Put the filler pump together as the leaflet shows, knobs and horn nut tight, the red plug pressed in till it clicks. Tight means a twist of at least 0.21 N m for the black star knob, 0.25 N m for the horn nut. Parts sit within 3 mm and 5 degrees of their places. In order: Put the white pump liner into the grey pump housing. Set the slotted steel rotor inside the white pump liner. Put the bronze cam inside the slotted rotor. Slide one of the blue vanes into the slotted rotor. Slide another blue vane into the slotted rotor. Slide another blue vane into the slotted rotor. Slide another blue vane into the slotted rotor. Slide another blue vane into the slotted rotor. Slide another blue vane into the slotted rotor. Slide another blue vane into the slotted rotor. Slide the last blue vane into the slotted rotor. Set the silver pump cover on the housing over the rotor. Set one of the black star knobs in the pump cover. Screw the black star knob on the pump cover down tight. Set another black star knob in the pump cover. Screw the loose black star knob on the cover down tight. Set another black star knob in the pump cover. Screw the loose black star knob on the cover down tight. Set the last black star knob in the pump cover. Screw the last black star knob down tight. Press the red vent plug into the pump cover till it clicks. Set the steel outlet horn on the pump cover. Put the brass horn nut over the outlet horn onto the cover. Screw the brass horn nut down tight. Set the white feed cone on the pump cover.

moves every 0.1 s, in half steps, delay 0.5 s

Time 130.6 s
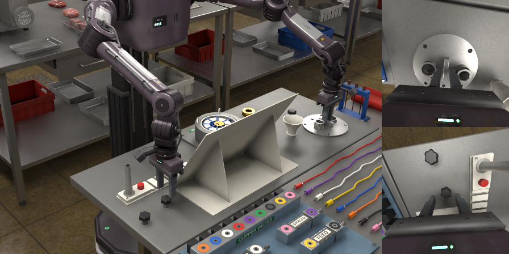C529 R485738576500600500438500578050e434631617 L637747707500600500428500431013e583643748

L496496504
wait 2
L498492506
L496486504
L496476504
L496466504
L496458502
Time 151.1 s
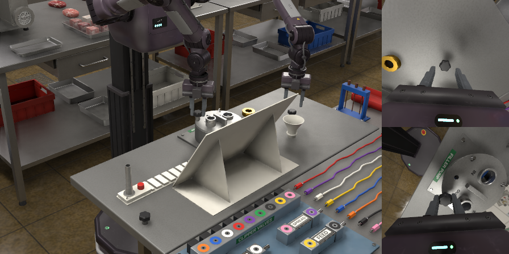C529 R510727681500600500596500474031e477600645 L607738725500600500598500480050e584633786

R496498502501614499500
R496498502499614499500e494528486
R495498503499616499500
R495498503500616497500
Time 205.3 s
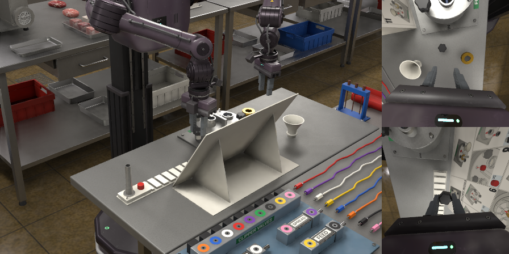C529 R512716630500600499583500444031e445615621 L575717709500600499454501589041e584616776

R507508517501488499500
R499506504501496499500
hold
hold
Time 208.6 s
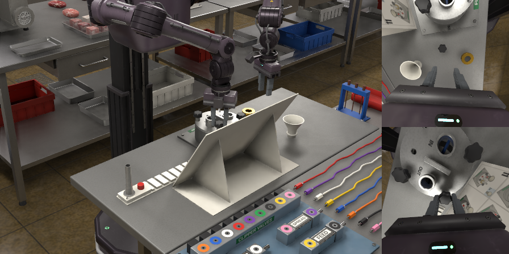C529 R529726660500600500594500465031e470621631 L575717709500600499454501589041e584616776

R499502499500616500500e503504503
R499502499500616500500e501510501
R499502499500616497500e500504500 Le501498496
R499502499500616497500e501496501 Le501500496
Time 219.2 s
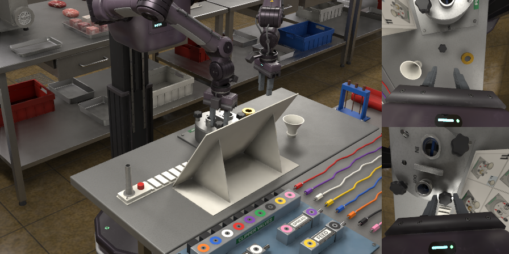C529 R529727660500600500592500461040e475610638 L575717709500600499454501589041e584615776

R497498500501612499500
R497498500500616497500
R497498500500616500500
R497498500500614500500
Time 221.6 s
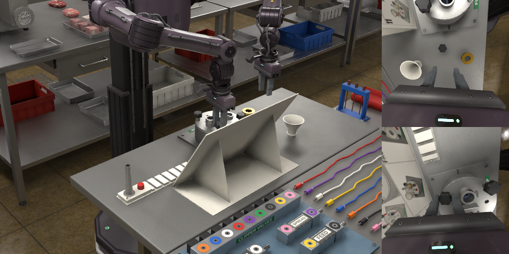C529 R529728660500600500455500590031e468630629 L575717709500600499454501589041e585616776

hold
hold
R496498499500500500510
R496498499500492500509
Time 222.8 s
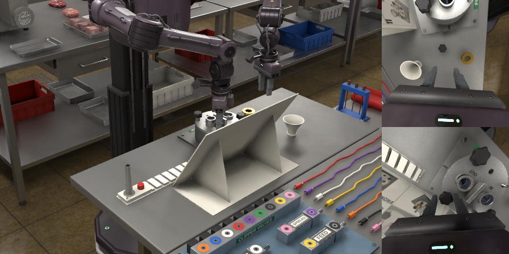C529 R529728660500600500502500600040e468630629 L575717709500600499454501589041e585615776

R497498500499386499500e515464519
R497498500499384499500
R496498499500384500500
R497498500500386500500
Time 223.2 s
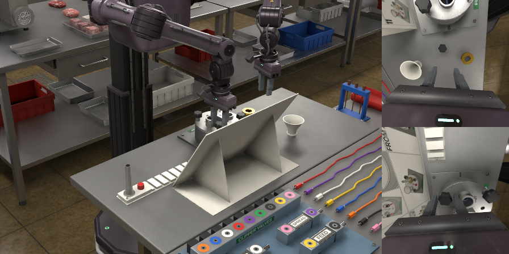C529 R529728660500600500417500555040e471621632 L575717709500600499454501589041e585615776

R497498500500386500500e511482515
R497498500500386500500e506494508
R497500500500386500500e504500504
R496500502500384500500e503500503
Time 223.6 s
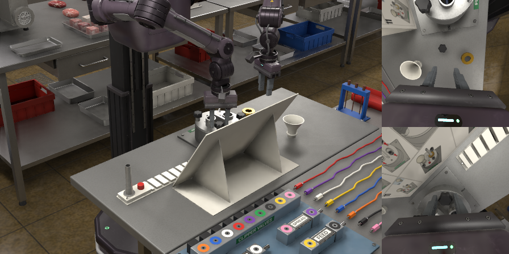C529 R529728660500600500402500481040e473615634 L575717709500600499454501589041e585616776

R497498500500384500500e501506499
R497498500500386500500e501500501
R497498500500386500500e504498504
R497498500500384500500e501500501
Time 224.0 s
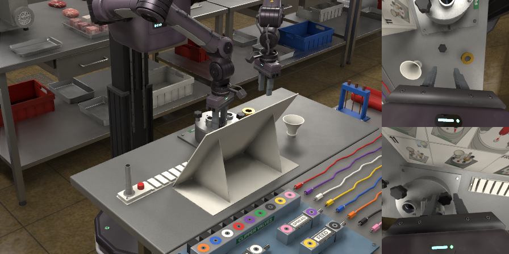C529 R529728660500600500462500407040e475611637 L575717709500600499454501589041e585616776

R497500500500384500500e503506500
R497500500500386500500e501506499
R497498500500386500500e501502501
R497498500500392500461
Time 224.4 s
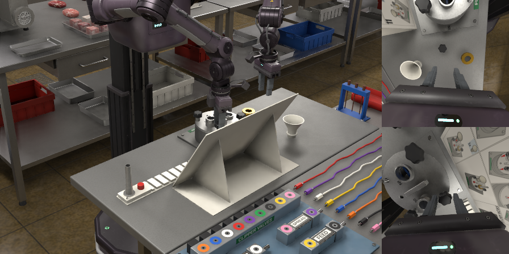C529 R529728660500600500538500408040e475610637 L575717709500600499454501589041e585616776

R496498502500432500500
R496498502500486500500
R497500500500546500500
R497500500501592499500
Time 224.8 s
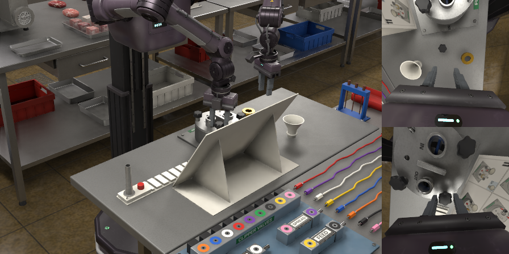C529 R529728660500600500596500471040e475610637 L575717709500600499454501589041e585615776

R496500499501612499500
R496500499500616500500
R496500499499616499500
R497500500499616499500
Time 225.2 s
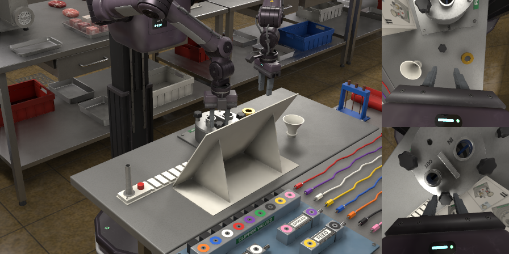C529 R529728660500600500600500504035e475609639 L575717709500600499454501589041e584616776

R497500500499616499500
R497500500499614499500
R496500499499616499500e492530491
R496500499499616499500
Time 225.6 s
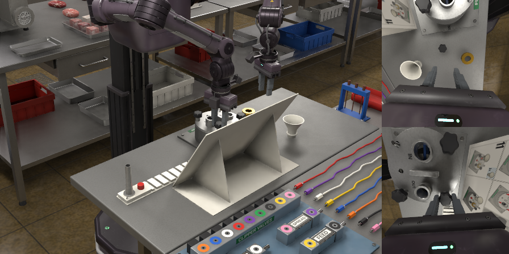C529 R529728660500600500569500428031e473616634 L575717709500600499454501589041e584616776

R496500499499614499500
R496500499499614499500e497518497
R496500499499616499500e501506499
R496500499499616499500
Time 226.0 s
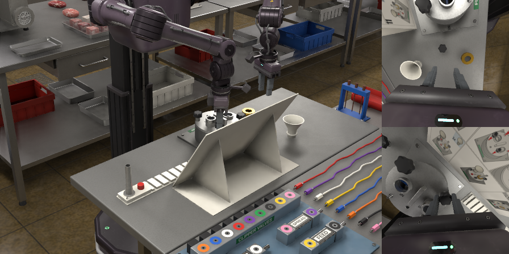C529 R529728660500600500488500401031e470624631 L575717709500600499454501589041e584616776

R496500499500616500500e500514500 Le501500496
R496500499500614500500e506490502
R496500499500614500500e506492502
R496500499500616500500
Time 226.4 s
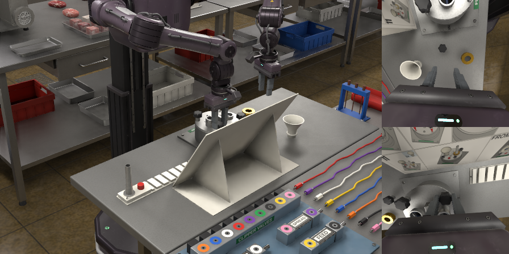C529 R529728660500600500410500457031e468630629 L575717709500600499454501589041e585616776

R496500499499616499500e500510500
R496500499499616499500e501504501
R496500499499614499500e501500501
R496500499499614499500e501502501
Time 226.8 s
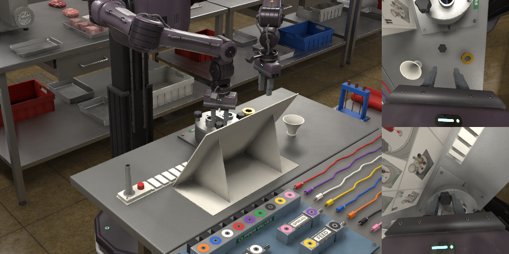C529 R529728660500600500405500532031e468630629 L575717709500600499454501589041e585616776

R496500499499614499500e503494503 Le501498496
R496500499499608499500e506498502
R496500499499566499500
R496500499499522499500
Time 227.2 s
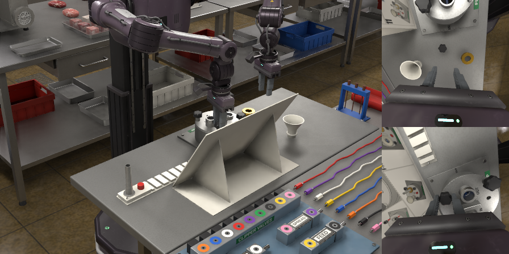C529 R529728660500600500466500594031e468632629 L575717709500600499454501589041e585616776

hold
hold
R496500499500500500510
R496500499500492500509
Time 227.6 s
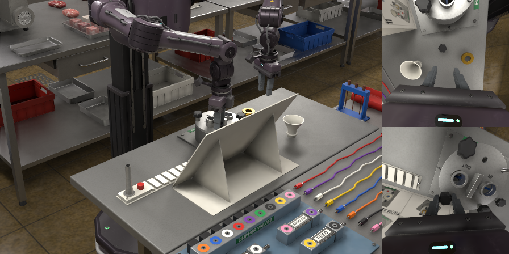C529 R529728660500600500546500589031e468632629 L575717709500600499454501589041e585616776

R496500499499450499500
R496500499499406499500
R499498501500386500500e513468509
R499496501500384500500
R499498501500386500500
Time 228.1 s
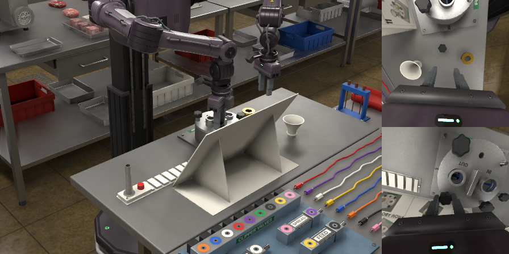C529 R529728660500600500546500589031e468632629 L575717709500600499454501589041e585616776

R496498502500386500500e515468513
R496498502500386500500
R497498500499384499500
R497500500499384499500e515468519
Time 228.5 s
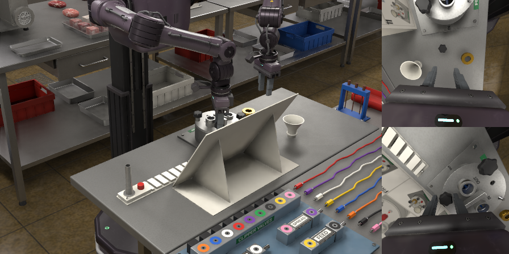C529 R529728660500600500480500598040e469628629 L575717709500600499454501589041e585616776

R497498500500386500500
R497498500500386500500e515468522
R497498500500386500500
R497498500500386500500e509486514
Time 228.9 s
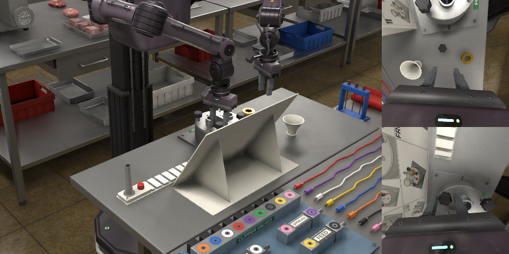C529 R529728660500600500411500547040e471621632 L575717709500600499454501589041e585615775

R497498500500386500500e501502501
R497498500500384500500e501506499
R496500499500386500500e503498503
R497500500500386500500e503500503
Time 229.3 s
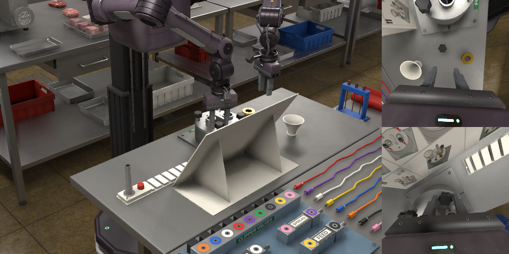C529 R529728660500600500413500451040e474611637 L575717709500600499454501589041e585616776

R499498501500384500500e503506500
R497498500500386500500e503500503
R497498500500386500500e503498503
R497498500500384500500e501506499
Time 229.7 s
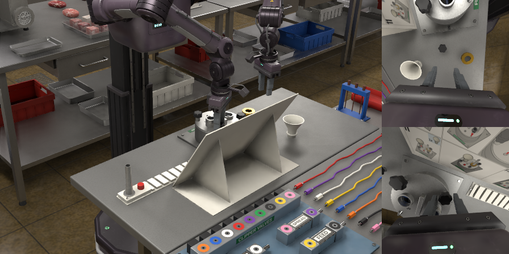C529 R529728660500600500483500402040e475611637 L575717709500600499454501589041e585616776

R497500500500384500500e501500501
R497500500500386500500e504500504
R497498500500394500461
R496498502500434500500
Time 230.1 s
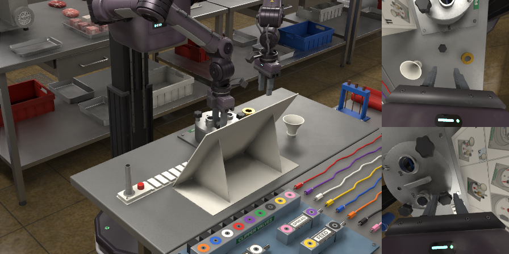C529 R529728660500600500556500417040e475611637 L575717709500600499454501589041e585616776

R496498502500484500500
R496500499500546500500
R497500500501594499500
R496500499501612499500
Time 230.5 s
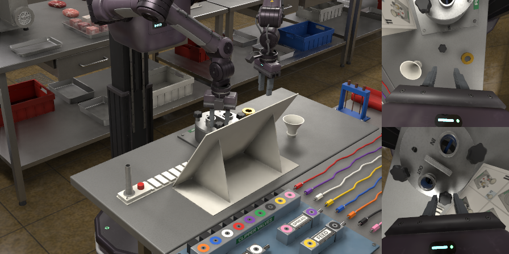C529 R529728660500600500600500500040e475609638 L575717709500600499454501589041e585616776

R496500499500616500500
R496500499500616500500
R496500499500616497500
R496500499499614499500
